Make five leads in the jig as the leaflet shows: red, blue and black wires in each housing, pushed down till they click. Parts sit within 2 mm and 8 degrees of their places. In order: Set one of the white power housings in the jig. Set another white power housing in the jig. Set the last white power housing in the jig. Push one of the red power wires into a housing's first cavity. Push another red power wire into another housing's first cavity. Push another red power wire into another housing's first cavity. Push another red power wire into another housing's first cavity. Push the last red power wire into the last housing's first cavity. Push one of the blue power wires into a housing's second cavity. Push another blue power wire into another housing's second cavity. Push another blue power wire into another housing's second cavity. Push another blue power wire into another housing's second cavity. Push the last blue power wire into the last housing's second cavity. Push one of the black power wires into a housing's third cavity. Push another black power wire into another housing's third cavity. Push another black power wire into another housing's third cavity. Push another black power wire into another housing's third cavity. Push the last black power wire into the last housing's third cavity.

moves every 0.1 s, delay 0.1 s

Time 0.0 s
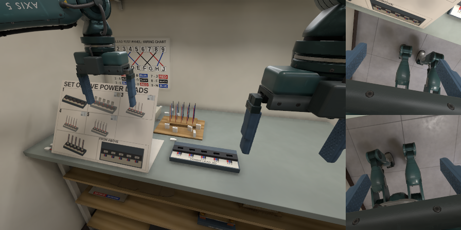C528 R544542294500600500599500484110e609501258 L459540341500600500599500485110e406499288 E509527

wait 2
R498500500500501502500
R496501499499502504500
R493502498498504506500
R490502498498506508500e503501496
R487501498497508511500e504500494
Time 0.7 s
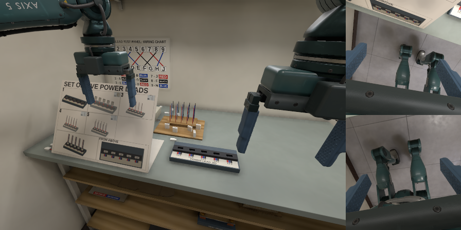C528 R541543293491600498597508478110e610502257 L459540341500600500599500485110e406499288 E509527

R484500497496510514500e506502494
R481499498495512516500e507504494
R479497499494514518500e508506494
R477493500492516520500e509506493
R476489502490518523500e510507491
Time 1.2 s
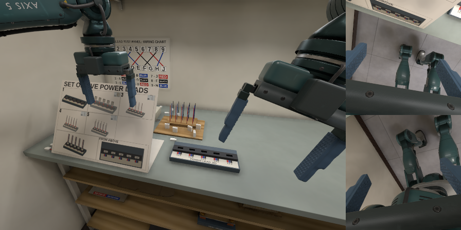C528 R530542293460591494582533454110e614504254 L459540341501600500599500485110e406499288 E509527

R476485504489521525500e511508490
R478480508487523526500e511509490
R481475513485525527500e511509489
R485471519483527529500e511510488
R490467524481528531500e512511487
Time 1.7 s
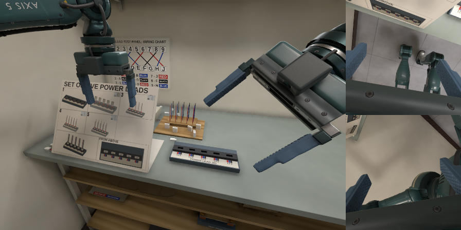C528 R519530299420559502531545416110e619509248 L459540341501600500599500485110e406499288 E509527

R498465530479530533500e512512487
R509465537476531534500e512513486
R520466543474532535500e512514486
R532471547473532536500e511515485
R544479549472533537500e511516484
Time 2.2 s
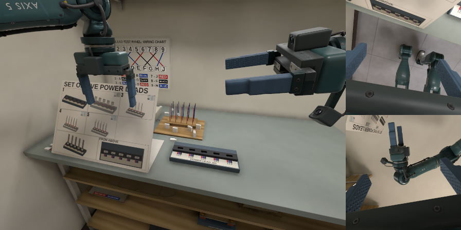C528 R527512319409510540459497409110e626515241 L459540341501600500599500485110e406499288 E509527

R556488550470534538500e511517484
R565500547470534539500
R572512542471534539500
R575517537475534535500e506513488
R572513532481534525500e504510495
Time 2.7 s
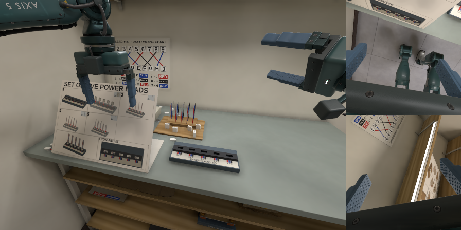C528 R562514343453493588447422466110e630524233 L459540341500600500599500485110e406499288 E509527

R565508527485532514500e501505503
R558506520486530507500e499500507
R552510512485527503500e498498508
R547516505482524502500e498499509
R540521498479520501500e498500509
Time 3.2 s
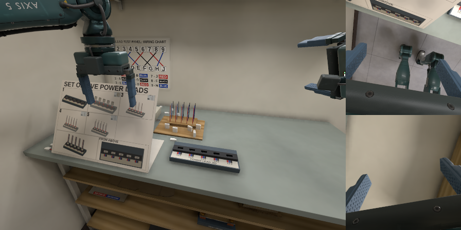C528 R594520352504518598456412518110e630525235 L459540341500600500599500485110e406499288 E509527

R531524492476515500500e498500510
R522523487475511498500e498499510
R516524484474506497500e497500512
R515531480472504499500e498503511
R515539476471504501500e499504508
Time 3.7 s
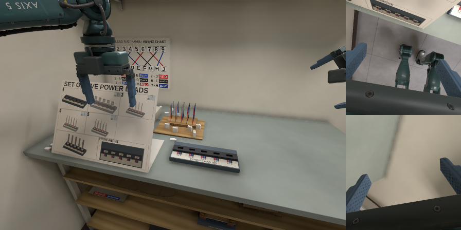C528 R606534344522561576462433564110e629526241 L459540341500600500599500485110e406499288 E509527

R515543472471505503500e500505506
R513542469472505504500e500506505
R511536468474504504500e501506502
R508530468476502504500e500505504
R505524470478501504500e500504503
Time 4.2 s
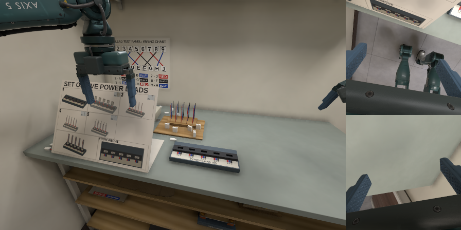C528 R612555328520591536470471591110e629529243 L459540341501600500599500485110e406499288 E509527

R503519473481500504500e500504503
R502514477484499503500
R501510481487499503500
R501508485489500502500
R500505489492500502500
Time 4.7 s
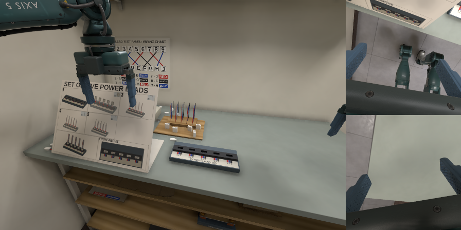C528 R613562316514599508471496595110e630530244 L459540341500600500599500485110e406499288 E509527

R500502494496499501500
R500501497
R500500499499500500500
hold
R500500501
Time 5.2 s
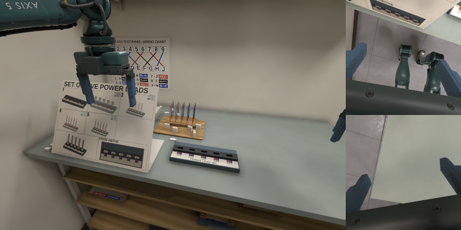C528 R613563314513599504470500595110e629531244 L459540341500600500599500485110e406499288 E509527

hold
B503501505
B509504516
B516509530
B524513543
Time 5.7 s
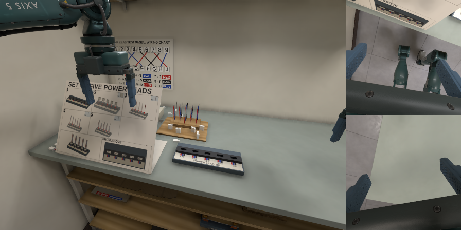C528 R613563314513599504470500595110e630531240 L459540341500600500599500485110e408499289 E509527

B530516555
B534519564
B537521570
B539523573
B539523573
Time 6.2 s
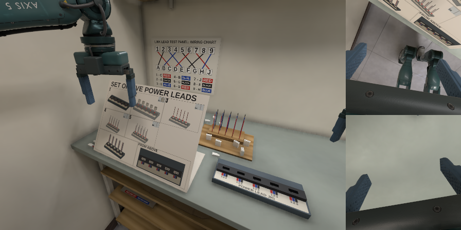C528 R613563314513599504470500595110e629531244 L459540341500600500599500485110e406499288 E509527

B537521570
B534519564
B530516555
B524513544
B517509532
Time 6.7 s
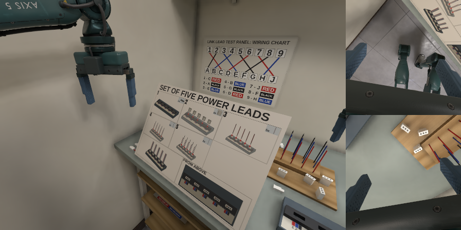C528 R613563314513599503470501595110e630530244 L459540341501600500599499485110e406499288 E509527

B509505518
hold
hold
hold
hold
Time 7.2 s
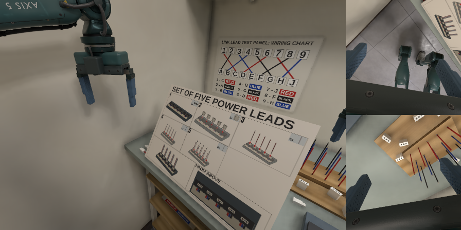C528 R613563314513599504470500595110e629531244 L459540341501600500599500485110e406499288 E509527

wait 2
E499500
E485502
E458506
E423512
E393516
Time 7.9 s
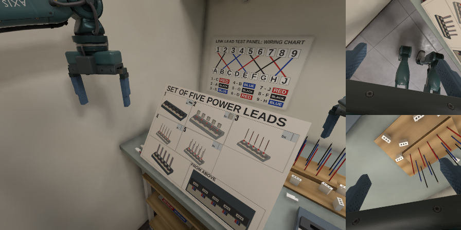C529 R604562325513599505461500592110e627530256 L448540336500600500600500494110e400499279 E503528

E373519
E369520
E380518
E405514
E441509
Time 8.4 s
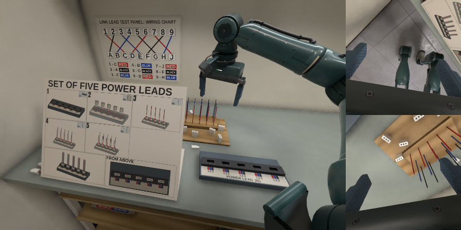C534 R523560368507599512413500550110e582528328 L391537283500600500583500556110e388496209 E466534

hold
hold
hold
hold
hold
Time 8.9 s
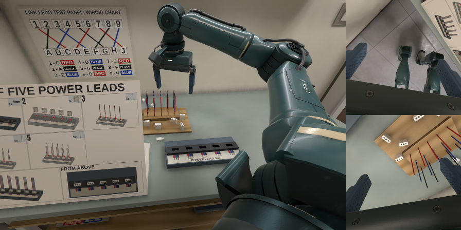C536 R501559370505599513407500536110e566527339 L384537267500600500574500568110e392496193 E457535

hold
R495504500499497500460
R488510500498494501460
R478519500496489501460
R470527499494484501460
R464532499493481501460
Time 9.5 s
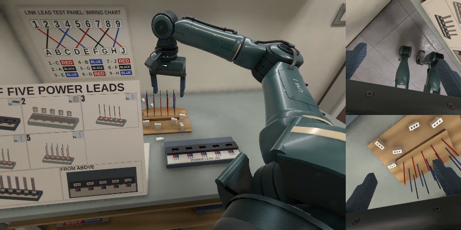C536 R493567370503600507402501521080e561529342 L384537267500600501574500568110e392496193 E457535

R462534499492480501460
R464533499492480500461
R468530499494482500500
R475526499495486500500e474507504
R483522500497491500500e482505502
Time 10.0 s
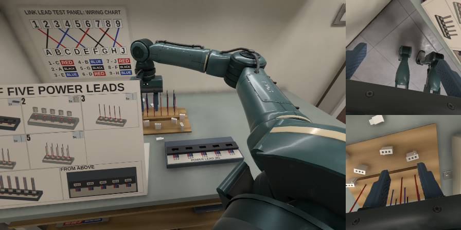C536 R474585370502600494401502485032e544533346 L384537267500600501574500568110e392496193 E457535

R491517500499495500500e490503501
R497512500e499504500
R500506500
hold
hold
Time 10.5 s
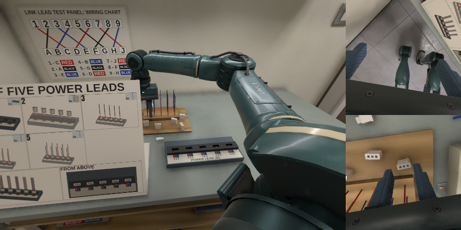C536 R473590370503600493402501482032e541535346 L384537267500600500574500568110e392496193 E457535

hold
hold
R494497500501500500500
R487493500503499501500
R483493501504498501500
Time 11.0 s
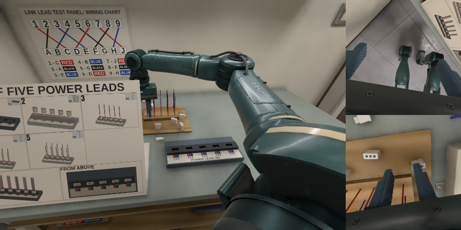C536 R470588370502600495402501482032e539534346 L384537267500600500574500568110e392496193 E457535

R484497501504498501500
R490504500503498501500
R496508500
R500506500
hold
